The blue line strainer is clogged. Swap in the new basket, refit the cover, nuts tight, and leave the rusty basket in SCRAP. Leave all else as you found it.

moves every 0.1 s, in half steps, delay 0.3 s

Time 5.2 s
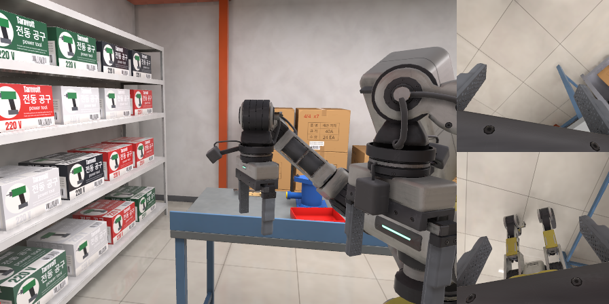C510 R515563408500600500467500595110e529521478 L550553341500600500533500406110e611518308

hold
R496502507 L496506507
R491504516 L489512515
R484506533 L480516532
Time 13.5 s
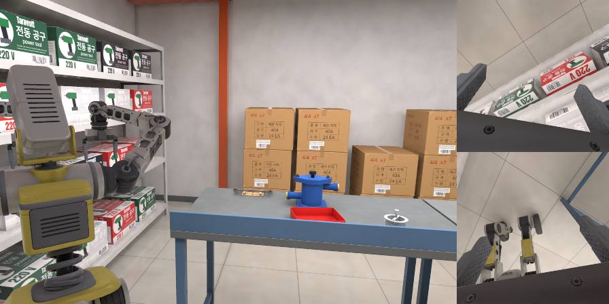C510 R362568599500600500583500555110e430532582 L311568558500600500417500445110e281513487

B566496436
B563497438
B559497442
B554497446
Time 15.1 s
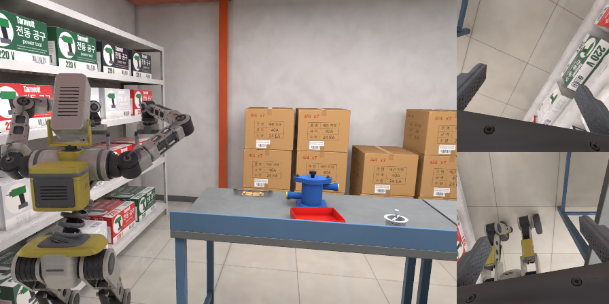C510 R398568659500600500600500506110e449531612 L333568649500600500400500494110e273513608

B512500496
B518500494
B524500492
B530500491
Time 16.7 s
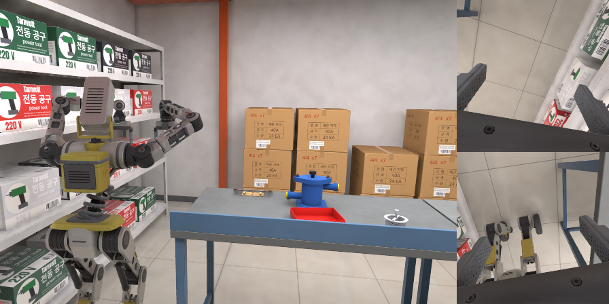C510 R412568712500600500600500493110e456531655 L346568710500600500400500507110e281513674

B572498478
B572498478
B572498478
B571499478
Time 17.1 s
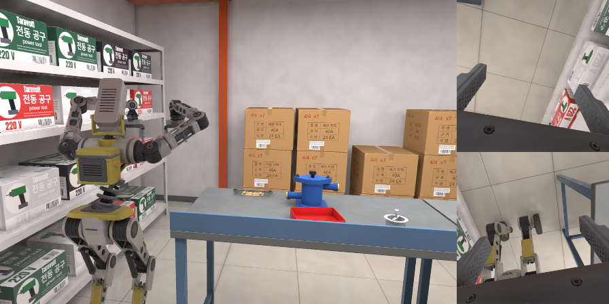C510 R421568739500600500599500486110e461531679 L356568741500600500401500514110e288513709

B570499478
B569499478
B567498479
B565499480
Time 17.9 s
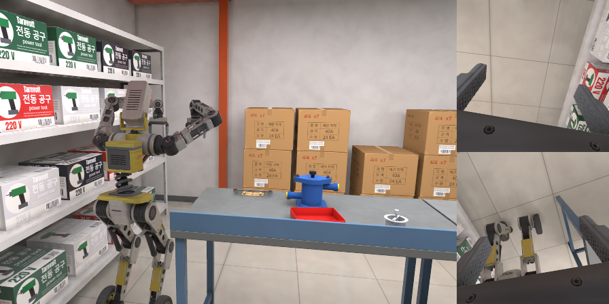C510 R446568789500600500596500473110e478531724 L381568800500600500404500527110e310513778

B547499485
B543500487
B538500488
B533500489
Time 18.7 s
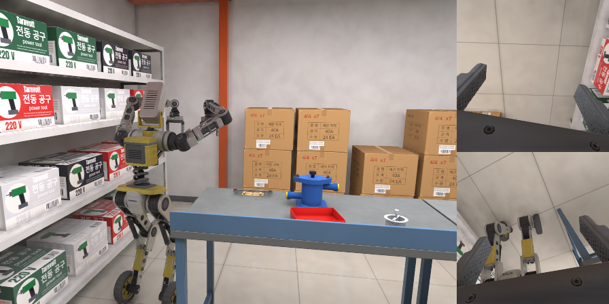C510 R466568820500600500594500465110e492531754 L402568836500600500406500535110e330513823

B505500498
hold
hold
hold
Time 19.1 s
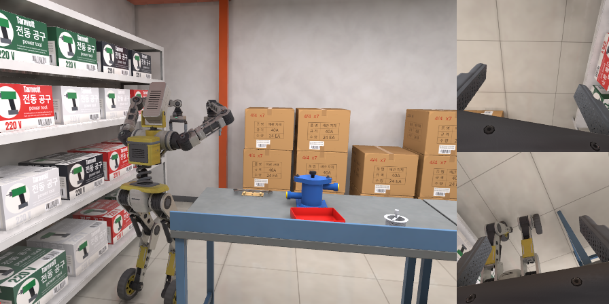C510 R469568825500600500593500463110e495531760 L406568842500600500407500537110e335513831

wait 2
B502500498
B505500495
B509500492
B513500489
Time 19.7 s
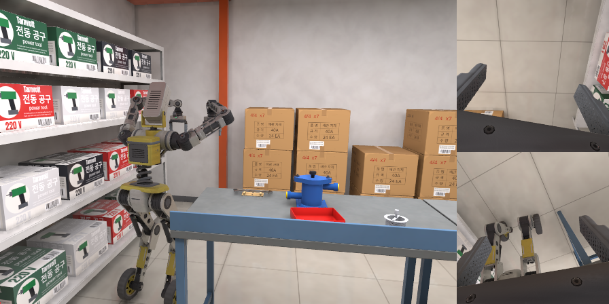C510 R469568824500600500593500463110e495531760 L406568842500600500407500537110e335513831

B516500486
B519500482
B523499479
B526499476
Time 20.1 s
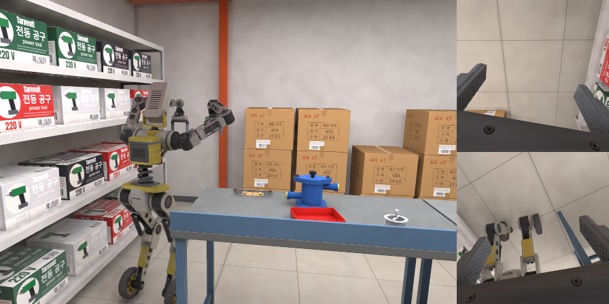C510 R472568825500600500592500461110e497531760 L410568845500600500408500539110e338513836

B529499474
B532499471
B536499468
B539499465
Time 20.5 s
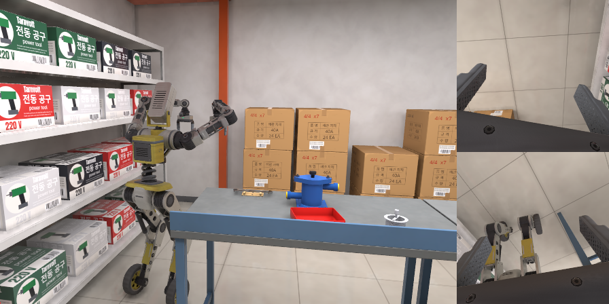C510 R481568828500600500589500455110e501531762 L420568852500600500411500545110e348513847

L502500501 B541499462
R501500498 B544499460
B547498457
B550498455
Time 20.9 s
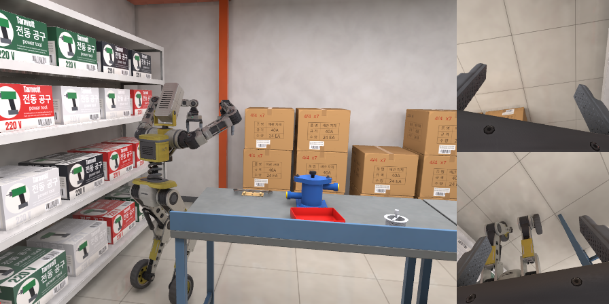C510 R495568832500600500585500447110e508531764 L436568861500600500415500553110e364513864

B552497452
B555497450
B557497448
B559497446
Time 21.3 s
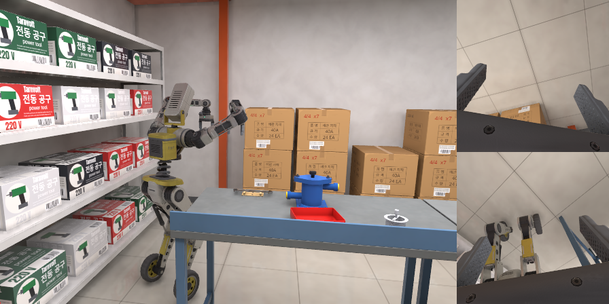C510 R513568834500600500577500436110e518531765 L459568871500600500423500564110e388513883

B561497444
L501500498 B563497443
B565497441
B567496440
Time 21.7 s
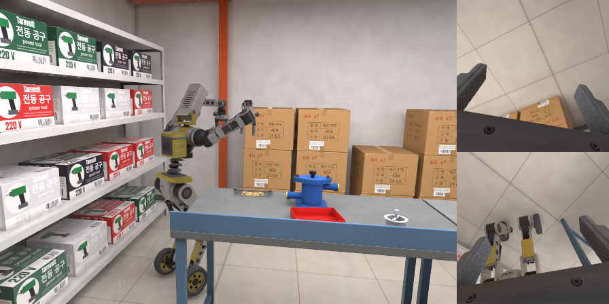C510 R536568834500600500566500424110e530531764 L489568879500600500434500576110e421513902

B568496438
B569496437
R501500498 B570496436
B572496435
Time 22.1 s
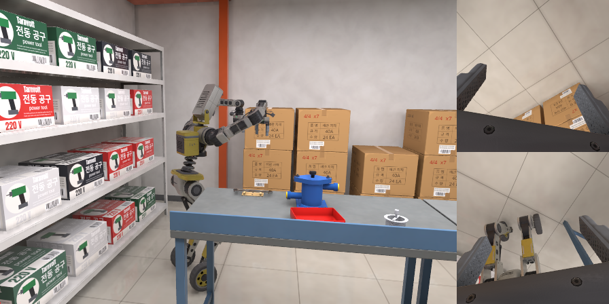C510 R562568830500600500551500414110e543531762 L524568882500600500449500586110e461513918

B573496434
B573495433
L501500498 B573495433
B574495432
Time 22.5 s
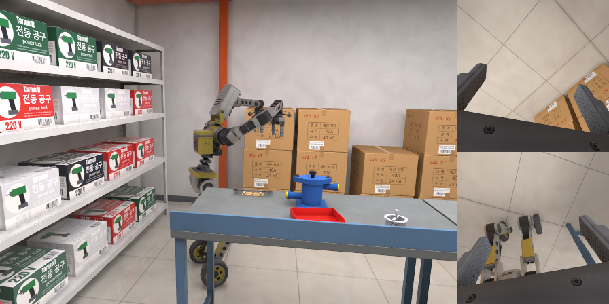C510 R589568819500600500532500405110e557532757 L562568879500600500468500595110e507513926

B574495432
B574495432
B574496433
B574496433
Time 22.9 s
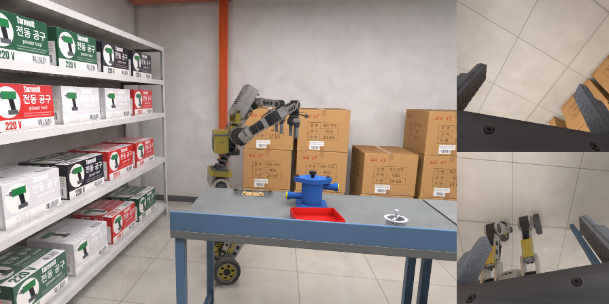C510 R614568802500600500512500401110e569532748 L600568866500600500488500599110e556513924

B574496433
B573495434
B572495434
B571496435
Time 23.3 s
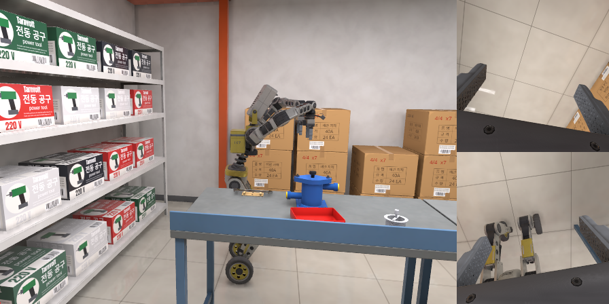C510 R635568781500600500491500400110e580532738 L635568847500600500509500600110e604513912

B570496436
B569496437
B567496439
B565496440
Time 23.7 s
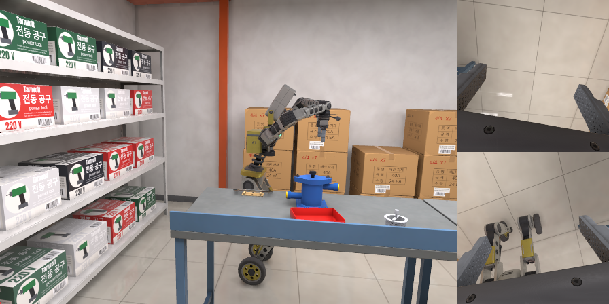C510 R651568756500600500471500404110e589532725 L664568820500600500529500596110e648513890

B564497441
B563497443
B561497445
L500500500 B558497447
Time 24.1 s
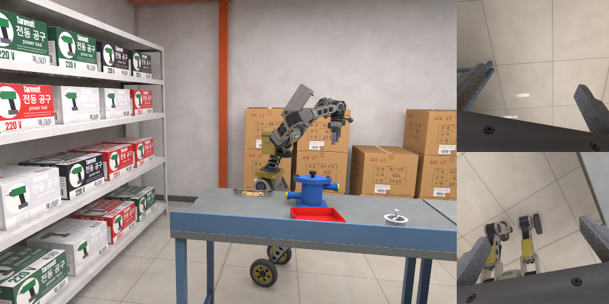C510 R661568730500600500453500412110e594532712 L686568791500600500547500588110e683513863

B556497449
B554498451
B551498453
B548498456
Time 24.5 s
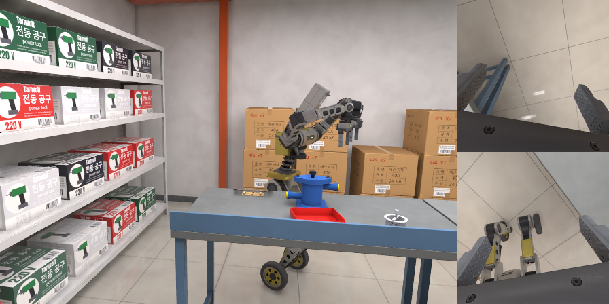C510 R666568706500600500438500421110e596532700 L701568761500600500562500579110e711513833

B546498459
R500500500 B543499461
B540499463
L499500502 B538499466
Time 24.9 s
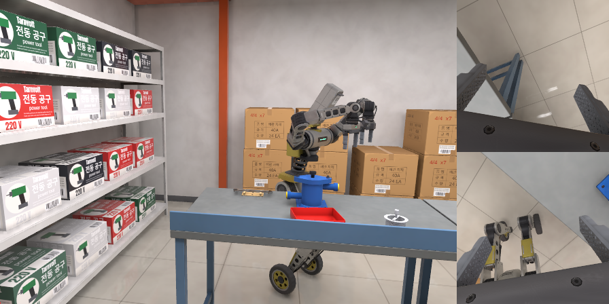C510 R666568687500600500429500430110e596532689 L708568738500600500571500570110e729513804

B535499469
B531499472
B527499474
B524499477
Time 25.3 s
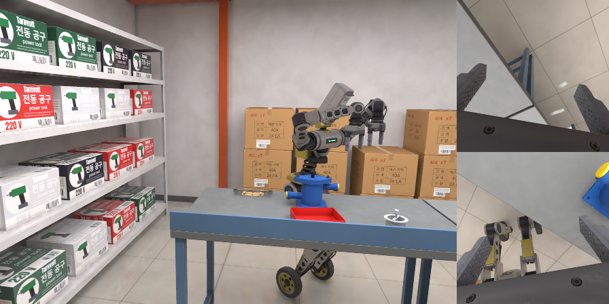C510 R665568669500600500420500440110e596532680 L713568713500600500580500560110e741513779

B522500481
R502500501 B518500484
L502500501 B514500487
B511500490
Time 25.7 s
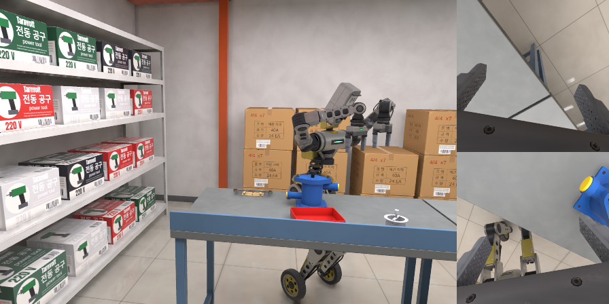C510 R662568658500600500416500446110e594532675 L714568699500600500584500554110e747513761

B508500493
B504500496
hold
hold
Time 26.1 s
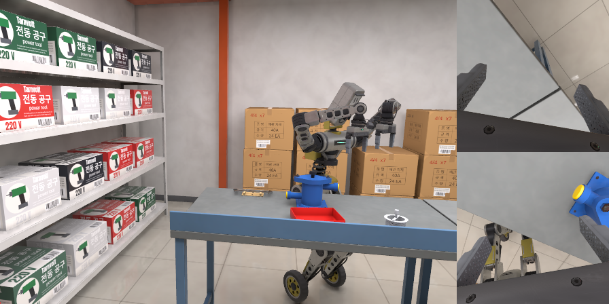C510 R661568651500600500413500450110e594531672 L714568690500600500587500550110e750513752

hold
hold
hold
B502500495
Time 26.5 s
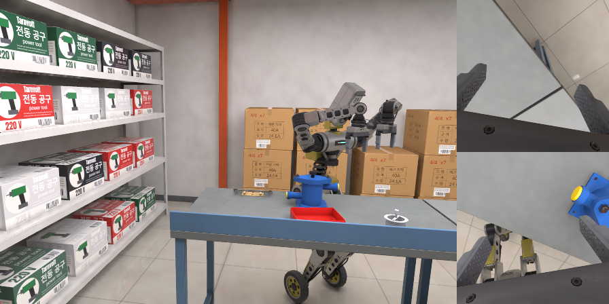C510 R660568651500600500413500451110e594531671 L714568688500600500587500549110e751513750

B506500484
B511500472
B516499461
R498500499 L499500498 B520499451
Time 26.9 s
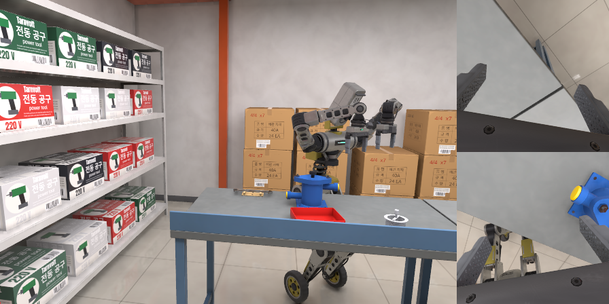C510 R659568650500600500412500452110e593531671 L713568687500600500588500548110e751513750

B524499442
R498500499 B526499435
B528498430
L498500499 B530498427
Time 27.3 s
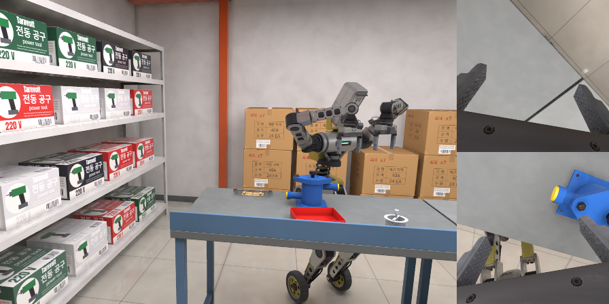C510 R647568645500600500407500464110e585531674 L705568674500600500593500536110e751513734

B531498425
B530498425
B529498427
L499500502 B527498432
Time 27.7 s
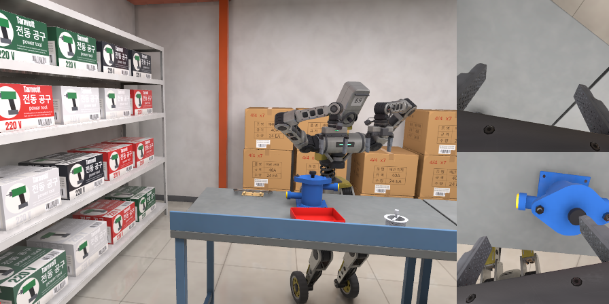C510 R625568639500600500401500485110e571532681 L688568655500600500599500515110e746513704

B525498438
B522499446
B518499455
B513499465
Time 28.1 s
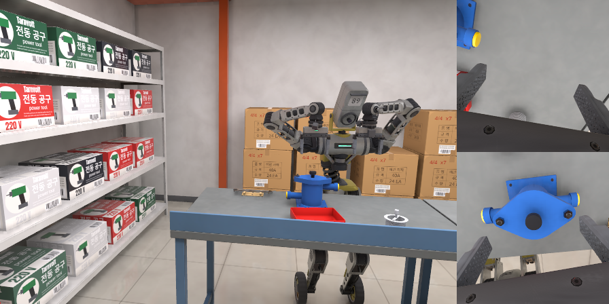C510 R602568638500600500400500507110e559532691 L667568640500600500600500493110e734513674

B509500476
R502500501 L502500501 B505500488
L504500499
R502500499
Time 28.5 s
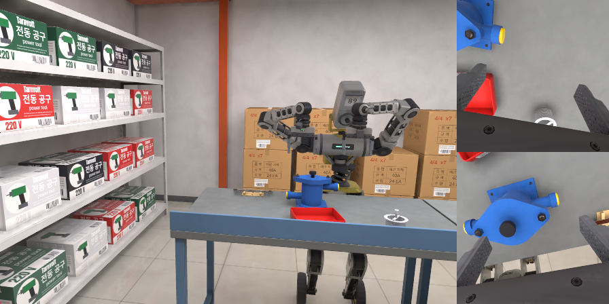C510 R588568640500600500402500520110e552532699 L654568633500600500598500480110e723513657

hold
hold
R500500500500502500460 L500500500500502500460
R500502500500514500460 L500502500500514500460
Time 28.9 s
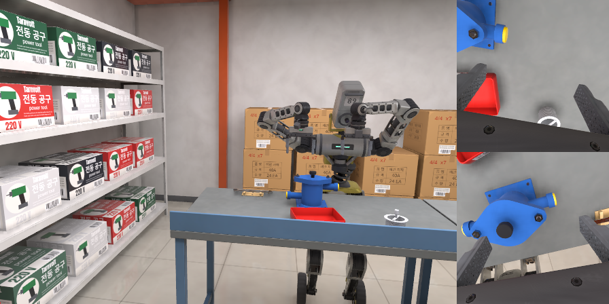C510 R588568640500600500402500521110e551532700 L653568633500600500598500479110e721513655

R500504500500528500460 L500506500500528500460
R499506502500544500461 L500508500500542500460
R499506502500556500500 L499510502500554500461
R499508502500562500500e502490507 L499510502500560500500e504514487
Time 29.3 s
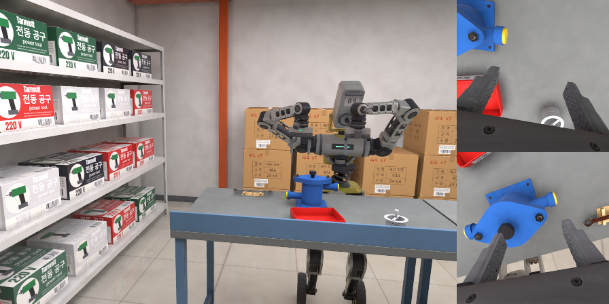C510 R588568640500600500404500529069e551531700 L653568633500600500596500472070e722513654

R499508502500562500500e503488509 L499510502500562500500e504514487
R499508504500562500500 L498510501500562500500e503518484
R499508502500564500500 L498512501500562500500e503518484
R499508502500564500500 L500512500500560500500e503518484
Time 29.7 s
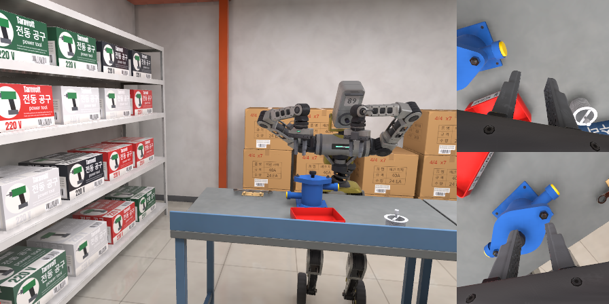C510 R588569640500600500421500561031e552530701 L653570633500600500580500440031e723517651

R499508504500562500500 L499512502500560500500e502518486
R499510504500562500500 L499512502500562500500e502518486
R499510502500562500500 L499510502500562500500e502518486
R499508502500562500500 L499512502500560500500e502520486
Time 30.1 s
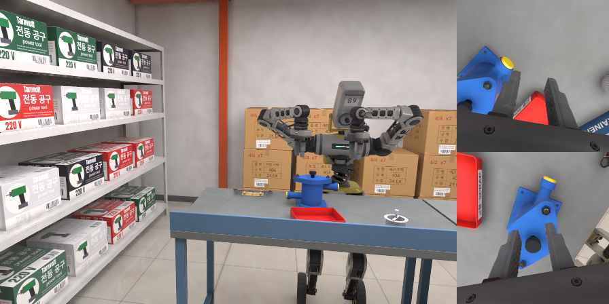C510 R587571641500600500464500593031e552529703 L652573633500600500538500408031e723520647

R499508502500564500500 L500512500500560500500e500520487
R499508502500564500500 L498512501500562500500e500518487
R499510502500562500500 L498512501500562500500e500518487
R499510504500562500500 L499512502500560500500e500518487
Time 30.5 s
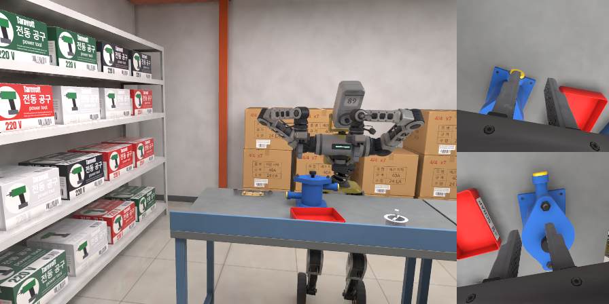C510 R587573642500600500512500599031e552527704 L652575634500600500492500400031e724525644

R499508504500562500500e494508500 L499512502500560500500e502518488
R499508502500562500500 L499510502500562500500e499518489
R499510502500564500500 L498512501500562500500e499518489
R501508502500564500500e498504501 L499512502500560500500e499518489
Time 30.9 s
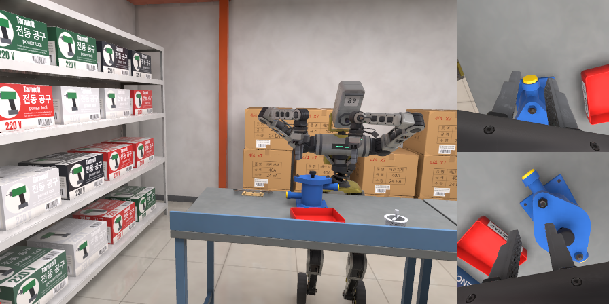C510 R587575642500600500557500582031e553526706 L652578634500600500447500415031e723529641

R499508502499562502500e492512498 L499510502500560500500e500518492
R498510501500562500500e498506501 L498510501500562500500e500518492
R499508504500564500500e499498504 L500510500500562500500e500518492
R499508504500564500500e496506501 L499510502500560500500e500518492
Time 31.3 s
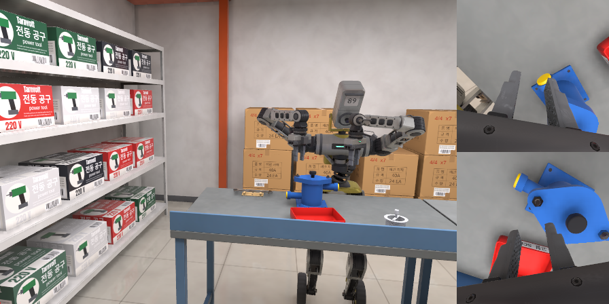C510 R587577643500600500586500551031e552527706 L652580634500600500417500444031e723533639

R499508502500562500500e494508500 L499510502500558500500e500516492
R499510502500562500500e499500502 L499508502500548500500e500514494
R499510502500562500500e498502501 L500506500500534500500e501510496
R499508502500564500500e494510500 L500504500500518500500
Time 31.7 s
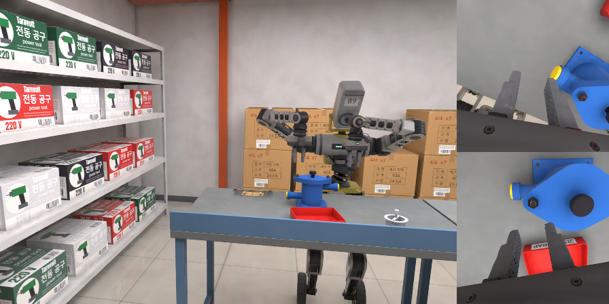C510 R587579643500600500600500499031e551528706 L652583635500600500400500493031e723537637

R499508504500564500500
R499508504500562500500
R499508502500562500500e496506499
R499508502500564500500e494508498
